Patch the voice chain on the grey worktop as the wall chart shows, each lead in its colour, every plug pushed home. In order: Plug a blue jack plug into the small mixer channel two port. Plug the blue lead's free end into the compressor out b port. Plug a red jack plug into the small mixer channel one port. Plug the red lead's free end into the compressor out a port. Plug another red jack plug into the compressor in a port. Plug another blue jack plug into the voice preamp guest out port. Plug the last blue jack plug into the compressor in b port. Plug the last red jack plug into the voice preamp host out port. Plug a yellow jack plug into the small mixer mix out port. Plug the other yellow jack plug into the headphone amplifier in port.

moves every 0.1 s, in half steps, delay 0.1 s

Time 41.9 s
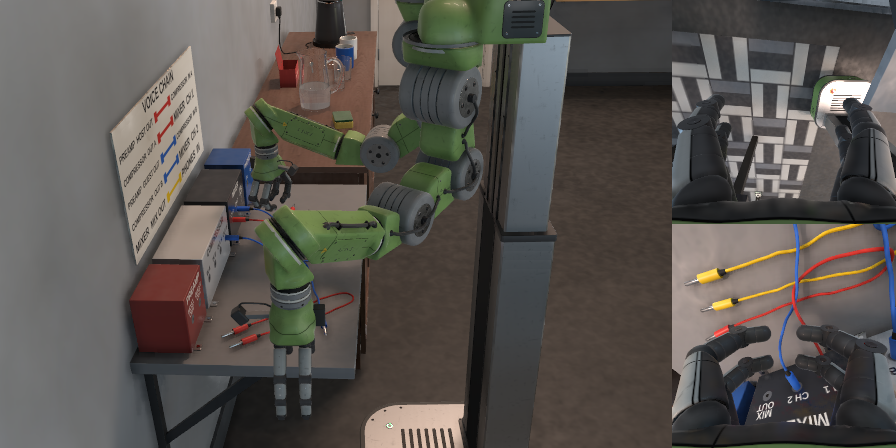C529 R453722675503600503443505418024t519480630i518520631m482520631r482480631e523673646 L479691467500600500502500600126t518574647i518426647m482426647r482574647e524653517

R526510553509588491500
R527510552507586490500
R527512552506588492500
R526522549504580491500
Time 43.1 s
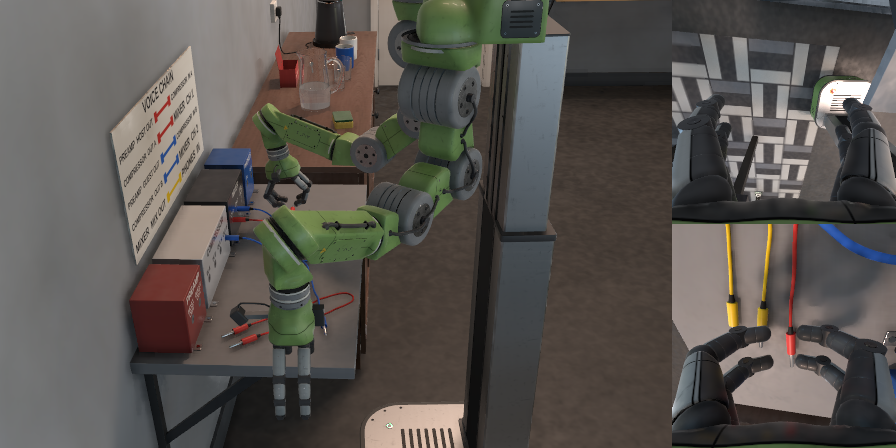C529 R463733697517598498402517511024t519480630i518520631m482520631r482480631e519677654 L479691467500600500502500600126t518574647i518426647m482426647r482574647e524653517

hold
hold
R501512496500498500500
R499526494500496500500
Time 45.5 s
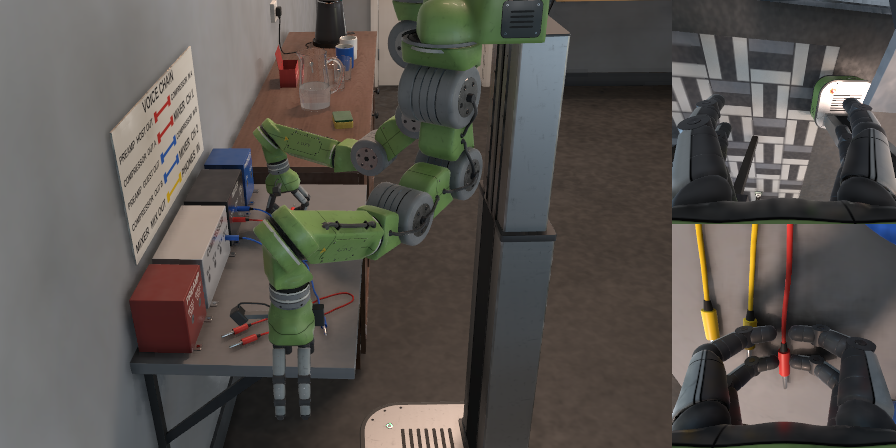C529 R462743697517599499402517508010t519486630i518512630m482513631r482487631e520679654 L479691467500600500502500600126t518574647i518426647m482426647r482574647e524653517

Rt500504500i500495500m500501499
Rt500504500i500495500r500500499
Rt500504500i500495500
Rt500504500i500495500
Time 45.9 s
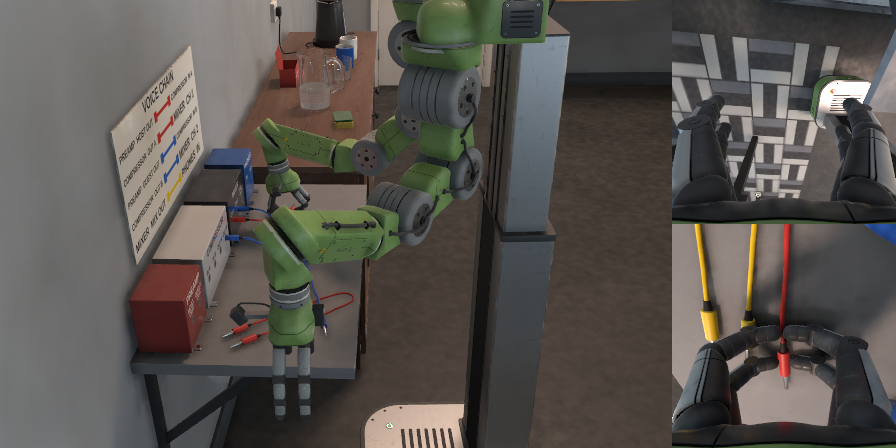C529 R462743696517599499402517508001t519490631i518507631m482514630r482486631e520679654 L479691467500600500502500600126t518574647i518426647m482426647r482574647e524653517

Rt500505499i500494499
Rt500503497i500494496m500495498r500505498
Rt500511492i500483488m500484491r500516491
Rt500517486i500475479m500476484r500524483
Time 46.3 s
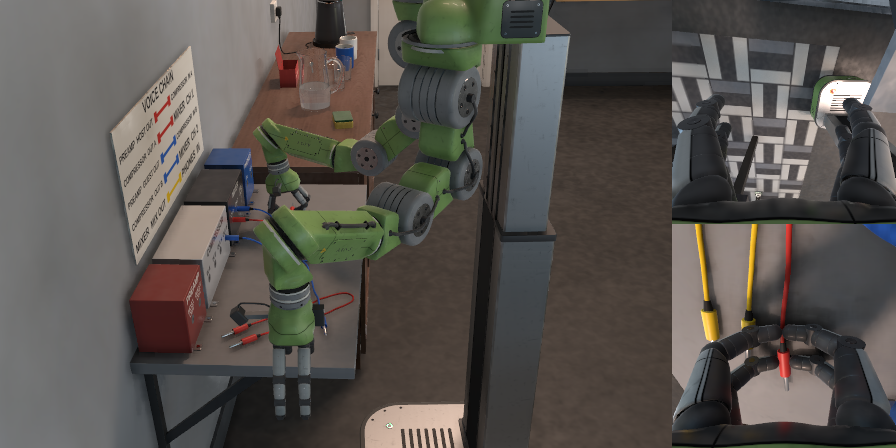C529 R462743696517599499402517508000t519491632i518506632m482513630r482487630e520679654 L479691467500600500502500600126t518574647i518426647m482426647r482574647e524653517

Rt500519485i500473477m500475482r500526481
hold
hold
hold
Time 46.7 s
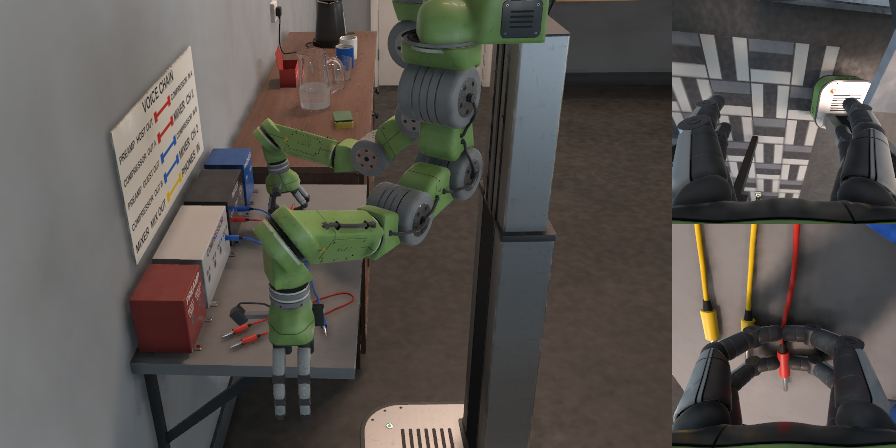C529 R462743697517599499402517508000t519493631i518505630m482511629r482488630e520679654 L479691467500600500502500600126t518574647i518426647m482426647r482574647e524653517

R501496496m500475482
R502478497
R502454494500496500500
R501428486500484500500
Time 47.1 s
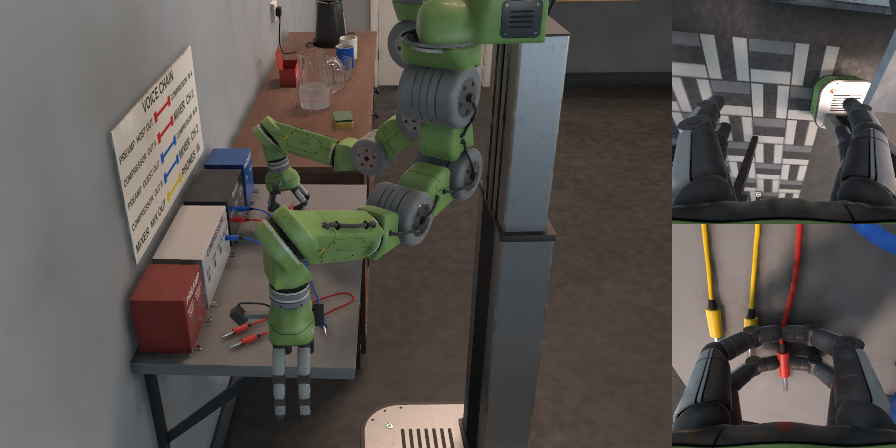C529 R462740697517599499402517508000t519493631i518505630m482511629r482488630e520679654 L479691467500600500502500600126t518574647i518426647m482426647r482574647e524653517

R501416471502470501500
R498426442499454504500
R495450412499440504500
R492472395498434503500
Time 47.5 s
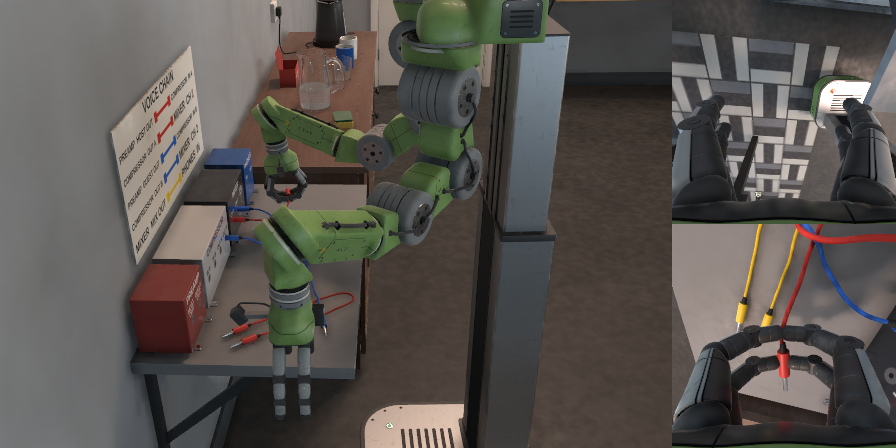C529 R461725688513599503402513483000t519493631i518505630m482511629r482488630e523674651 L479691467500600500502500600126t518574647i518426647m482426647r482574647e524653517

R488484390496432505500i500473478
R485494388494432505500
R484500389494432505500
R483502391494434505500
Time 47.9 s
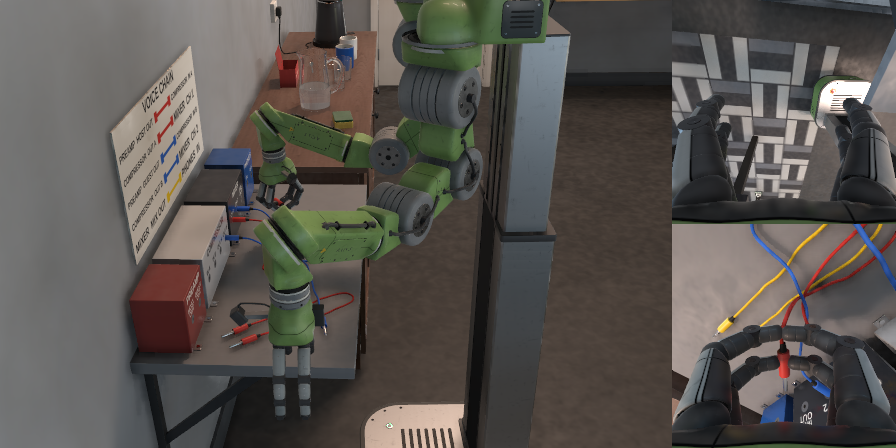C529 R458721663506600506427508433000t519493631i518505630m482511629r482488630e529674643 L479691467500600500502500600126t518574647i518426647m482426647r482574647e524653517

R484502389493434503500
R484500389493434503500
R482502393490434503500
R479506396492440501500
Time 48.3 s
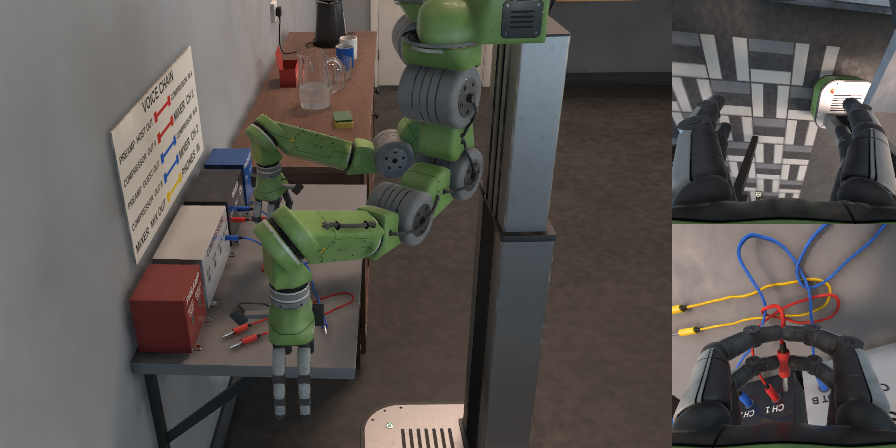C529 R455721643501600505461505408000t519493631i518505630m482511629r482488630e530674640 L479691467500600500502500600126t518574647i518426647m482426647r482574647e524653517

R476512404492448501500
R471526432494466501500e480492498 Le515494538
R468538462497486500500
R472538484
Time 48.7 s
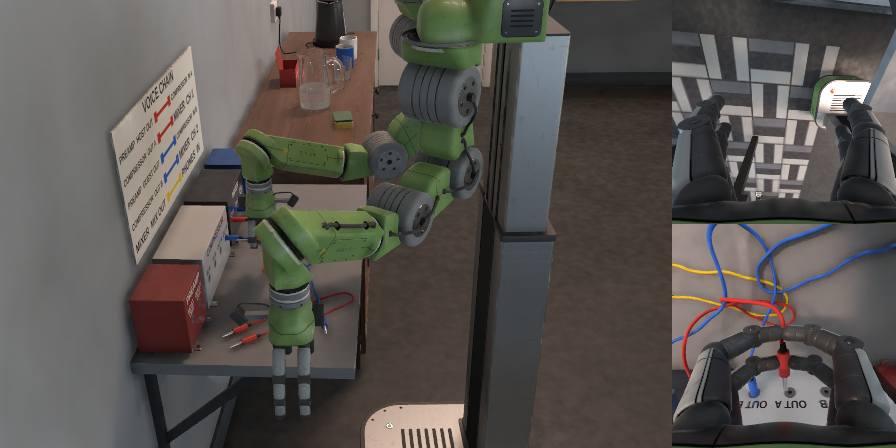C529 R449725626500600501493501400000t519493631i518505630m482511629r482488630e524674636 L479691467500600500502500600126t518574647i518426647m482426647r482574647e524654517

R480530498
R490518503
R498506499
R501502498499500502500
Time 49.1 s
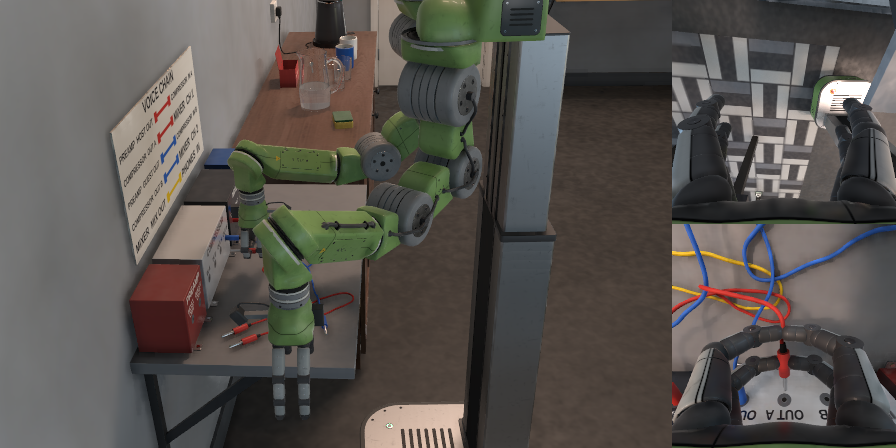C529 R446730625500600500493500400000t519493631i518505630m482511629r482488630e520674635 L479691467500600500502500600126t518574647i518426647m482426647r482574647e524654517

hold
hold
hold
hold
R500502497
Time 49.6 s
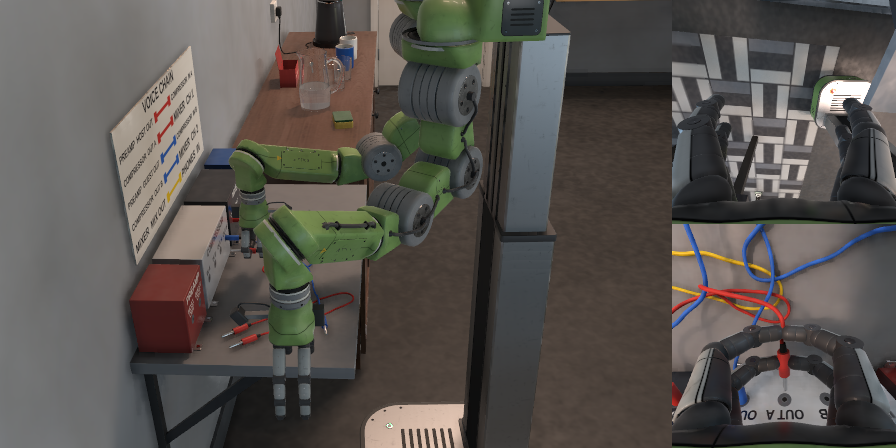C529 R446730625499600500493500400000t519493631i518505630m482511629r482488630e521674635 L479691467500600500502500600126t518574647i518426647m482426647r482574647e524654517

R498502496
hold
R500502497
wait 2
R487502498501502498500
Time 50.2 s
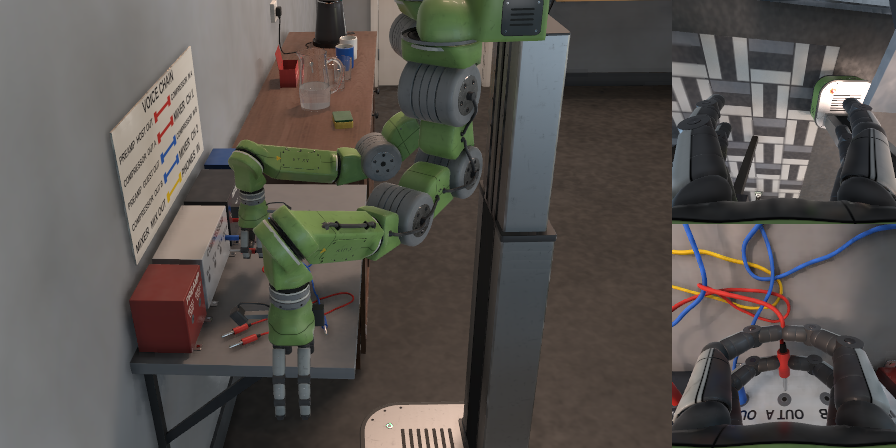C529 R445730625499600500493500400000t519493631i518505630m482511629r482488630e521674635 L479691467500600500502500600126t518574647i518426647m482426647r482574647e524654517

R476500500501504496500
R470498500
R473500500
R474502501
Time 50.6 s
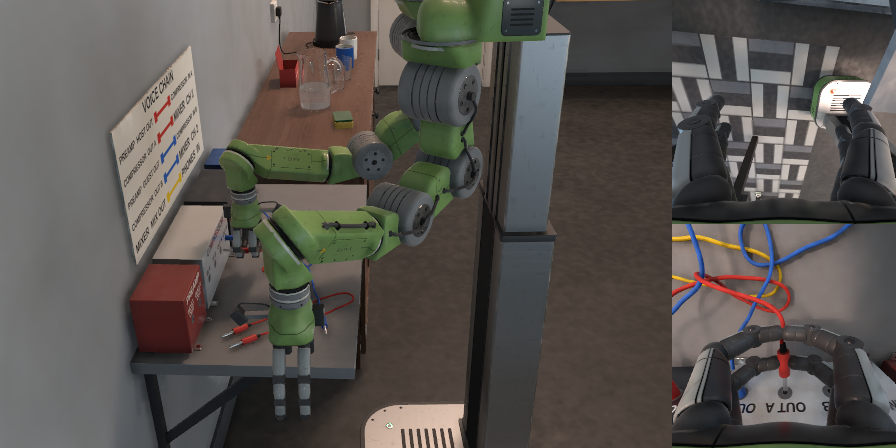C529 R441730626502600500491500400000t519493631i518505630m482511629r482488630e516673635 L479691467500600500502500600126t518574647i518426647m482426647r482574647e524654517

R476502500
R474502498
R468500499
R466498500
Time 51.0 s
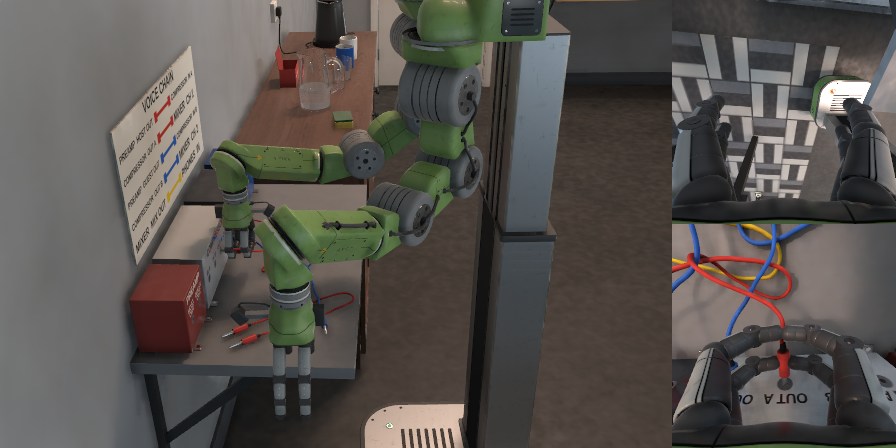C529 R436730626502600500491500400000t519493631i518505630m482511630r482488630e511672634 L479691467500600500502500600126t518574647i518426647m482426647r482574647e524654517

R466498500
R470500500
hold
R494500498
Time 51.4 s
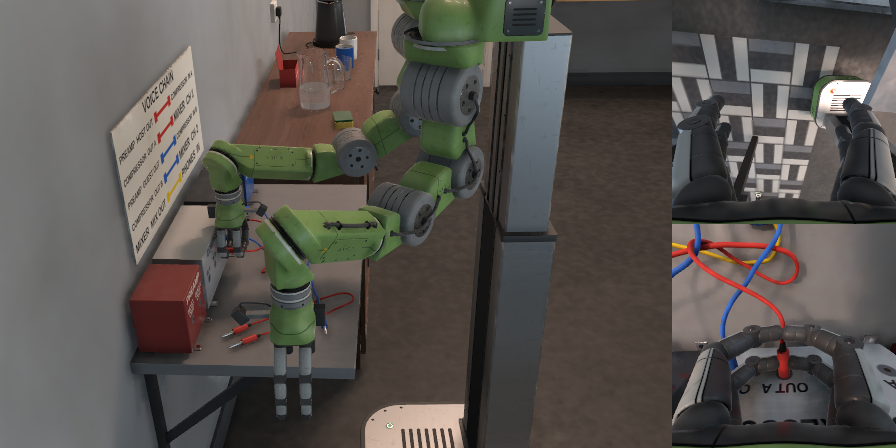C529 R432730627502600500491500400000t519493631i518505630m482511629r482488630e506670634 L479691467500600500502500600126t518574647i518426647m482426647r482574647e524654517

R502500497
R502500497
R502500497
hold
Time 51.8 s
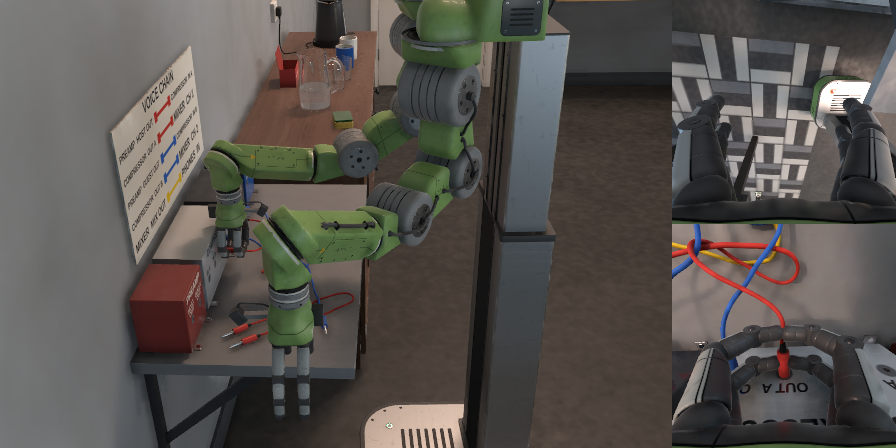C529 R432730627501600500491500400000t519493631i518505630m482511630r482488630e507671634 L478691467500600500502500600126t518574647i518426647m482426647r482574647e523654517

hold
Rt499515488i500476481m500478484r500524484
Rt499505494i500490491m500489492r500512492
Rt500492499i500508499m500504499r500498499
Rt500487501i500515500m500509501r500492501
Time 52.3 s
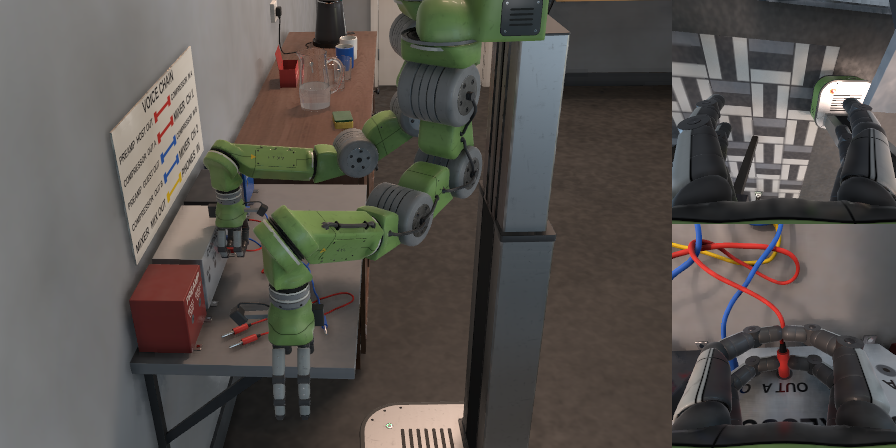C529 R432730626501600500491500400000t518492630i518505630m482511629r482487630e507671634 L479691467500600500502500600126t518574647i518426647m482426647r482574647e524654517

Rt500487501i500516501m500510501r500492501
Rt500493500i500510501r500493501
Rt500499500i500503501m500503501r500498501
hold
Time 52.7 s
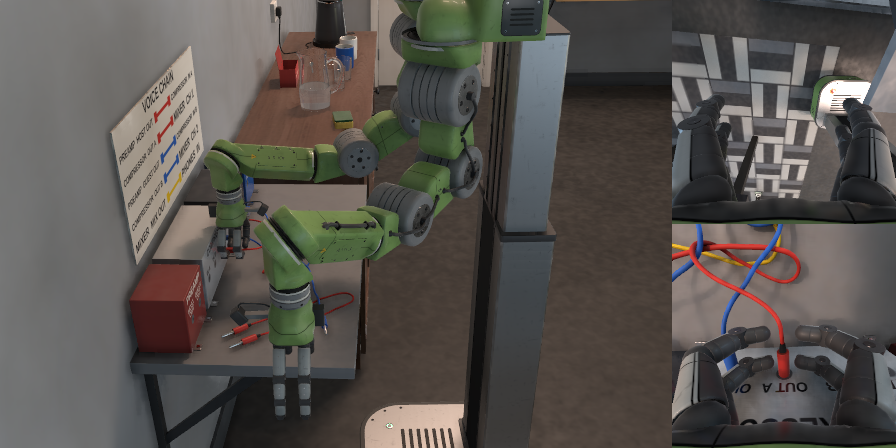C529 R432730626501600500491500400025t518479630i518520630m482520630r482480630e507671634 L479691467500600500502500600126t518574647i518426647m482426647r482574647e524654517

R507492497m500499500r500501500
R520476497m500499500
R539464487500498500500
R561462470500496500500
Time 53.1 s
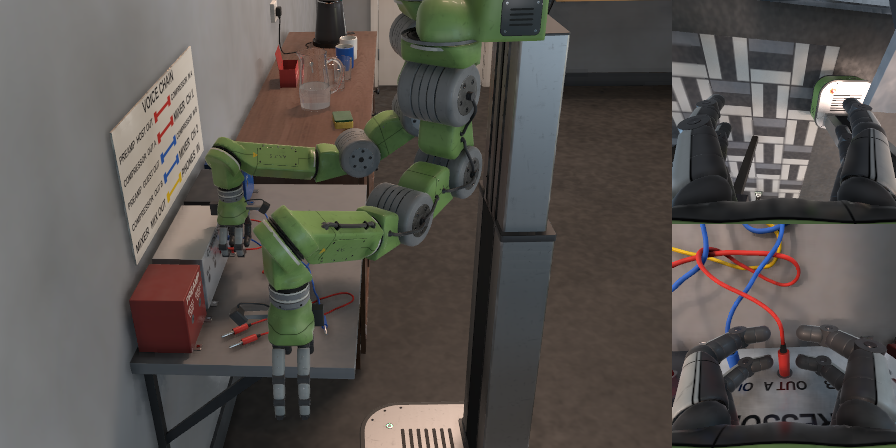C529 R434727627501600500491500400024t518480631i518520631m482520631r482480631e509671634 L479691467500600500502500600126t518574647i518426647m482426647r482574647e524654517

R561472443497486500500
R539490412496472499500
R515506395494462498500
R502514388492460497500
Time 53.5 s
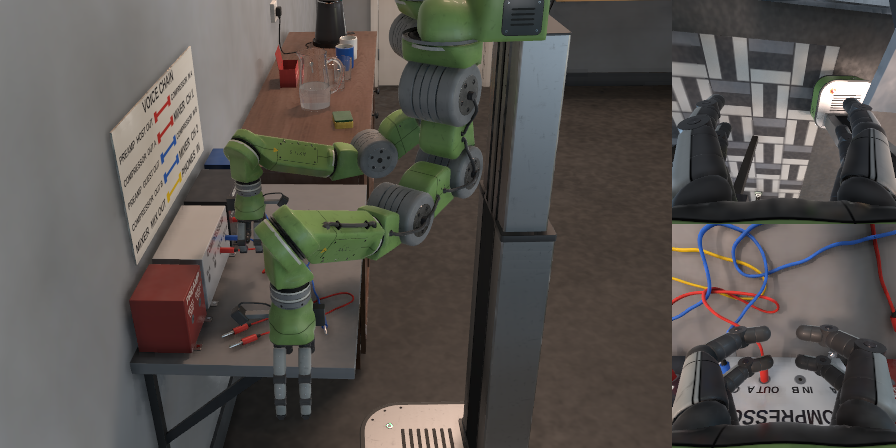C529 R445721616500600498502498400024t518480631i518520631m482520631r482480631e518671632 L479691467500600500502500600126t518574647i518426647m482426647r482574647e524654517

R498514387491458499500
R499512386491458499500
R499514388491458499500
R498516390491460499500
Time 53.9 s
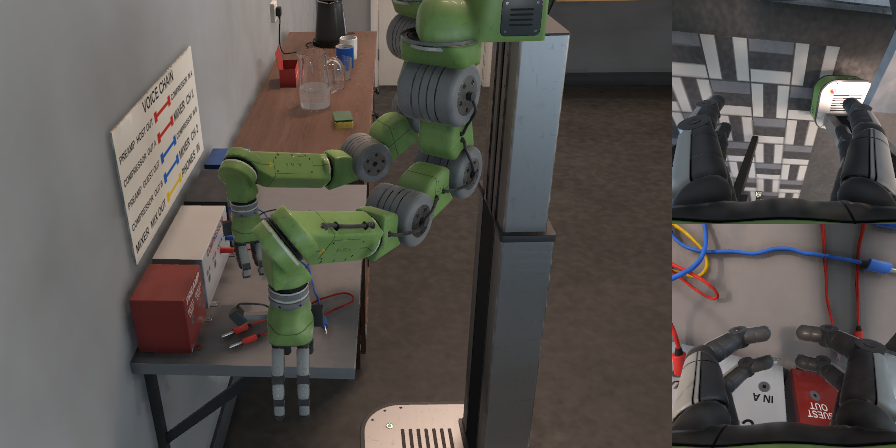C529 R446723592503600494532493405024t518480631i518520631m482520631r482480631e512670624 L478691467500600500502500600126t518574647i518426647m482426647r482574647e524654517

R498526404491468499500
R496538423494478498500
R496546448496488499500
R497542470
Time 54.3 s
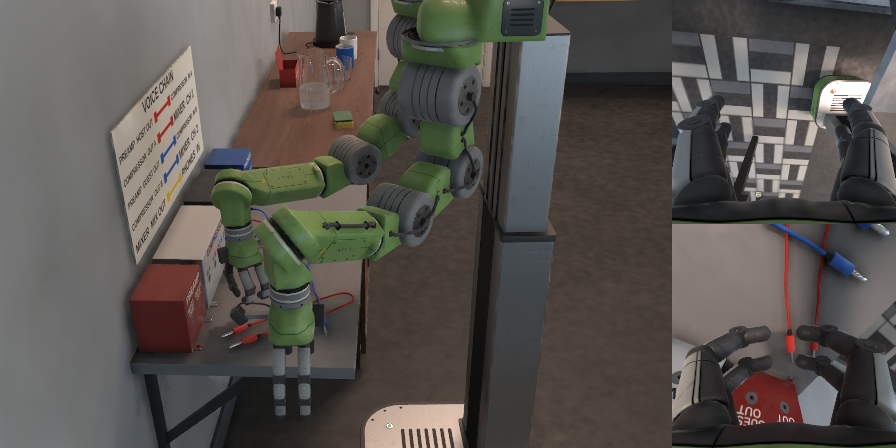C529 R446728572506599491553489416024t518480631i518520631m482520631r482480631e506667614 L479691467500600500502500600126t518574647i518426647m482426647r482574647e524654517

R498530486
R497516493
hold
hold
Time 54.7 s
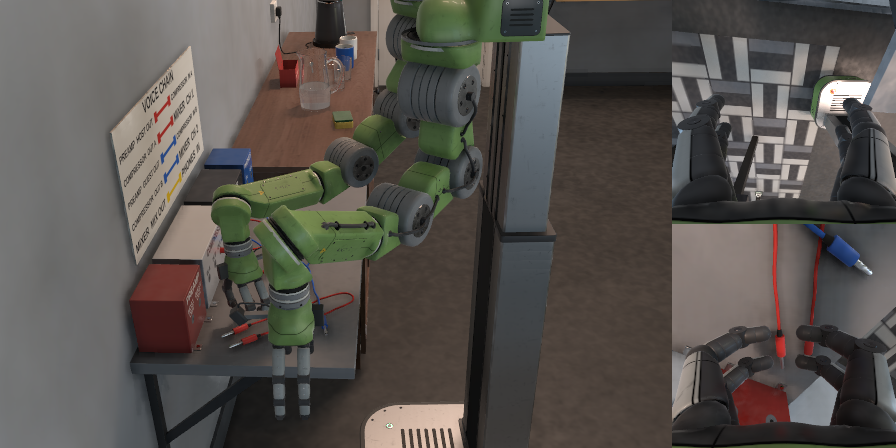C529 R446733569507599490555488417024t518480631i518520631m482520631r482480631e505668613 L479691467500600500502500600126t518574647i518426647m482426647r482574647e524654517

hold
R496518495500498500500
R495530494500496500500
R494540495500496500500
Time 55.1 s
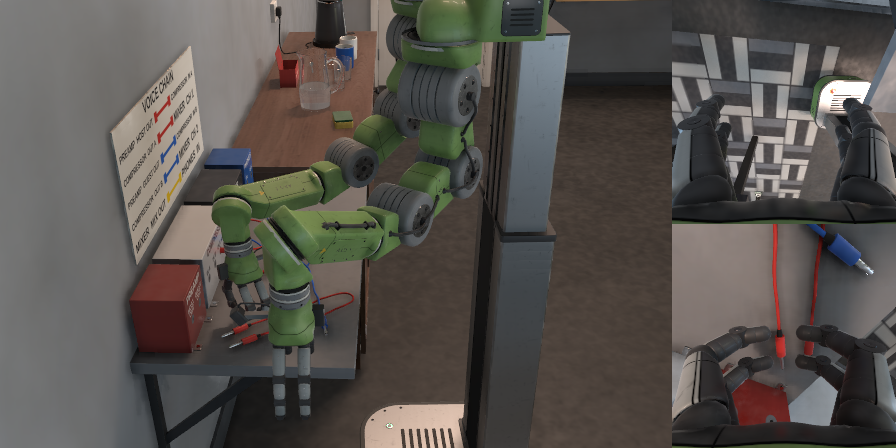C529 R446735568507599489556488418024t518480631i518520631m482520631r482480631e504668612 L479691467500600500502500600126t518574647i518426647m482426647r482574647e524654517

R495542496
R497538498500498500500
R498530496
R498518496
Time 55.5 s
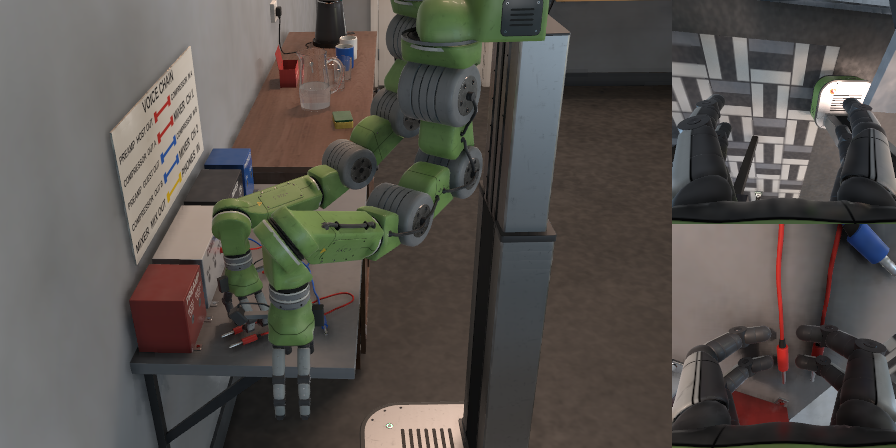C529 R445742568507599490557487419024t518480631i518520631m482520631r482480631e503669612 L479691467500600500502500600126t518574647i518426647m482426647r482574647e524654517

R498510496
hold
hold
Rt500504500i500495500m500495500r500505500
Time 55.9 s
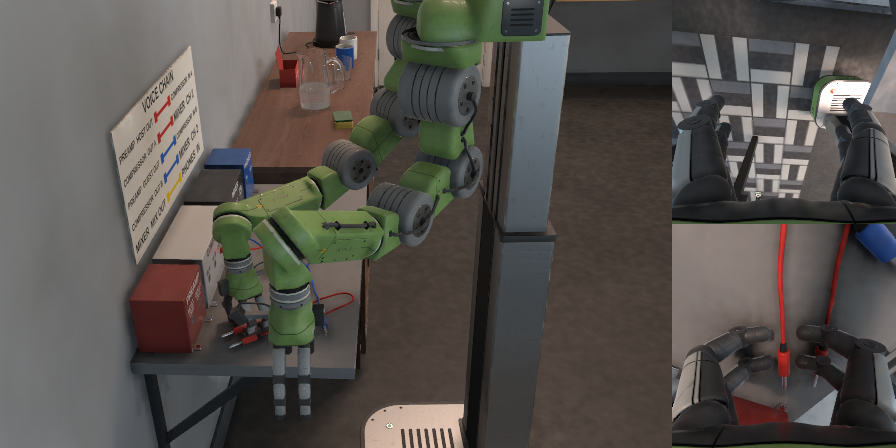C529 R445743568507599489557487419024t518480630i518520631m482520631r482480631e503669612 L479691467500600500502500600126t518574647i518426647m482426647r482574647e524654517

hold
Rt500504500i500495500m500495500r500505500
Rt500503500i500495500m500495500r500505500
Rt500503500i500495500m500495500r500505500
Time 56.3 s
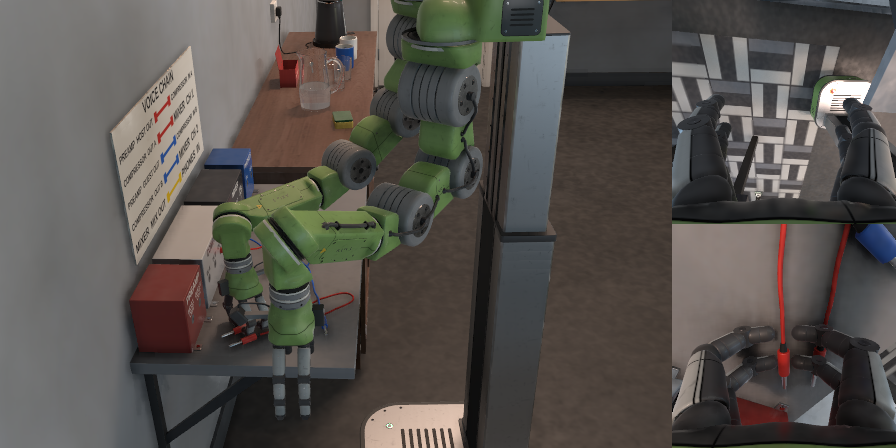C529 R445743568507599489557487419015t518484630i518515631m482515630r482485631e503669612 L479691467500600500502500600126t518574647i518426647m482426647r482574647e524654517

Rt500503500i500495500m500495500r500505500
Rt500504500i500495500m500501500r500499500
Rt500504500i500495499r500499499
Rt500504500i500494499
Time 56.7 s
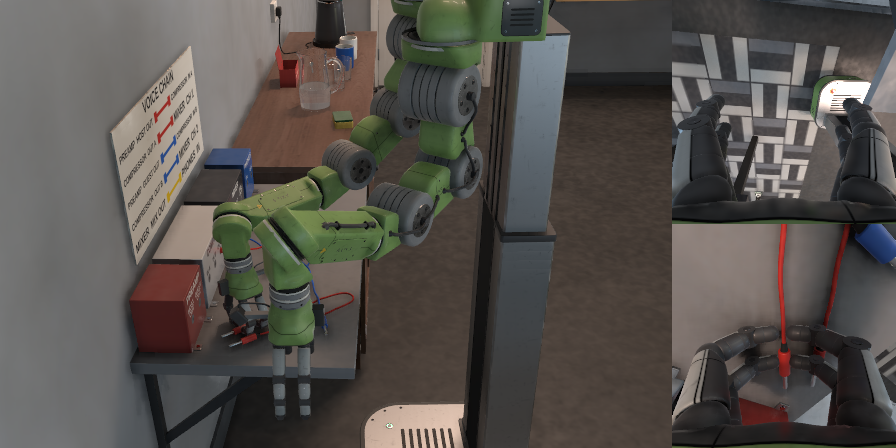C529 R445743568507599489557487419004t518489631i518509631m482513631r482486631e503669612 L479691467500600500502500600126t518574647i518426647m482426647r482574647e524654517

Rt500504500i500495500
Rt500504500i500495500
Rt500505499i500494499
Rt500504497i500493496m500495498r500505498
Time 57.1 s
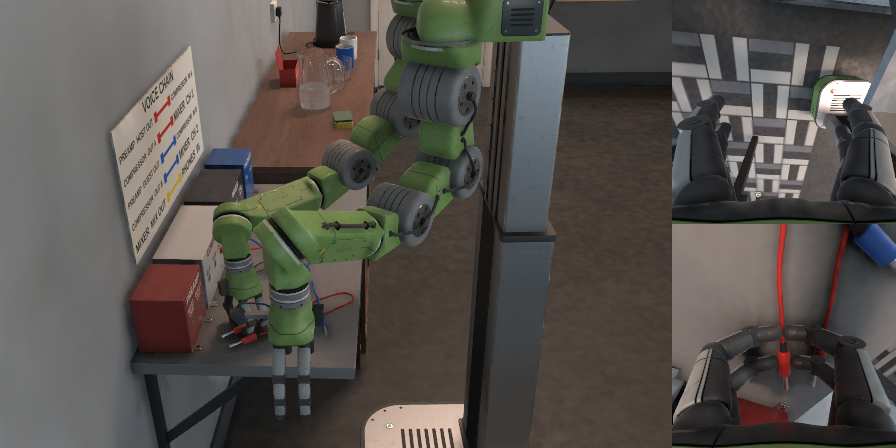C529 R445743568507599489557487419000t519491632i518507632m482514630r482486630e503669612 L479691467500600500502500600126t518574647i518426647m482426647r482574647e524654517

Rt500511491i500483487m500484491r500516491
Rt500517486i500474478m500476483r500524483
Rt500518486i500473477m500475482r500525482
Rt500518486
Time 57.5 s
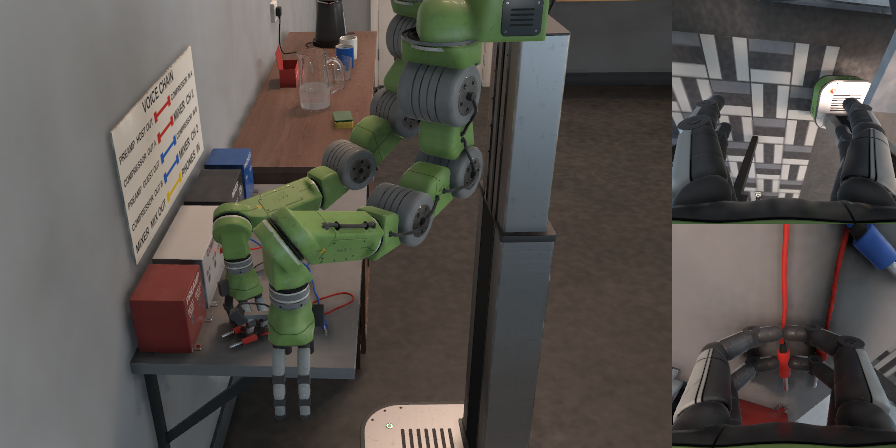C529 R445744568507599489557487419000t519492631i518505631m482511629r482488629e503669612 L479691467500600500502500600126t518574647i518426647m482426647r482574647e524654517

hold
hold
R499484494
R502460497502504501500
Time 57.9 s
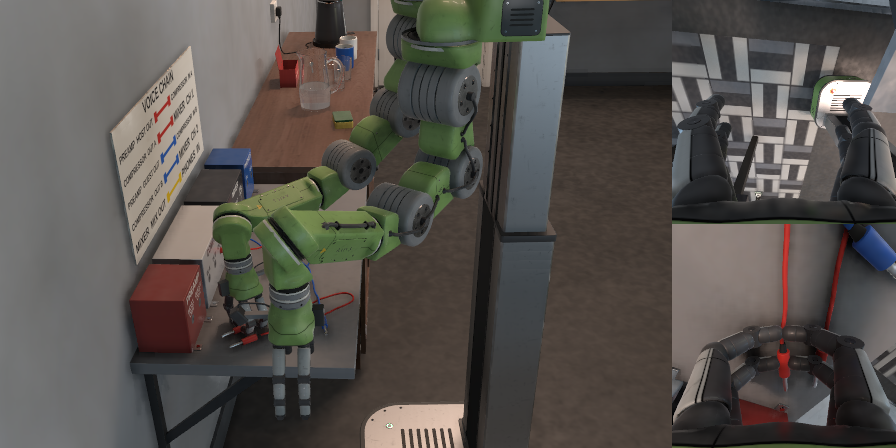C529 R445743568507599489557487419000t519492631i518505631m482511629r482488629e503669612 L479691467500600500502500600126t518574647i518426647m482426647r482574647e524654517

R508434503503520502500r500526482
R511422515506538502500
R510430544510550503500
R508452575513558502500
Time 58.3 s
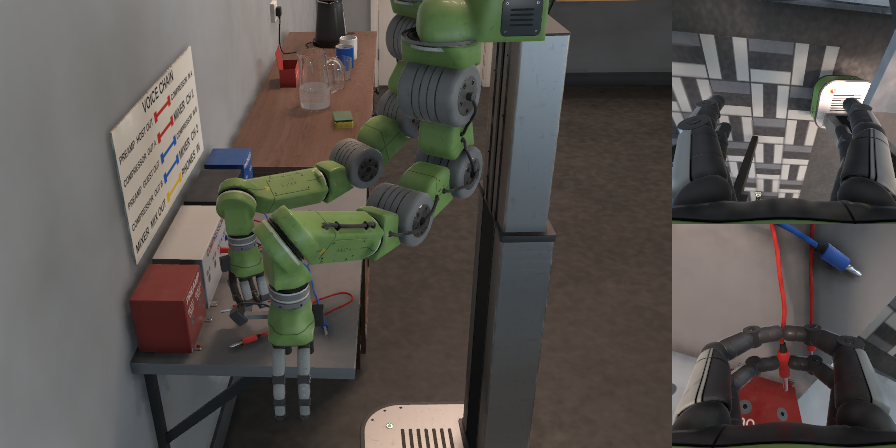C529 R447728571503600491541490410000t519492631i518505631m482511629r482488629e507669614 L479691467500600500502500600126t518574647i518426647m482426647r482574647e524654517

R503476591512562501500
R499494590512560501500
R487518569510544500500m500475482
R475536544507526497500
